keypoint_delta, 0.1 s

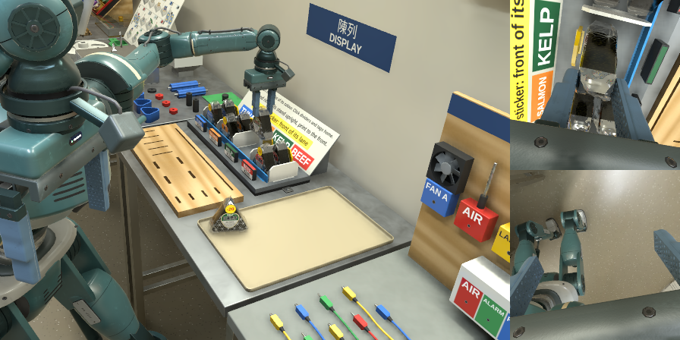R -166 312 399, 0 100 0, -27 0 -96, 110. L 59 570 1321, 0 100 0, -87 0 -49, 35. Base. Camera 725, 3 50 86, 100 -7 0

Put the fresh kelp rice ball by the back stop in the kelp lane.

R500500500 L500524500504500502496500498 B500500500
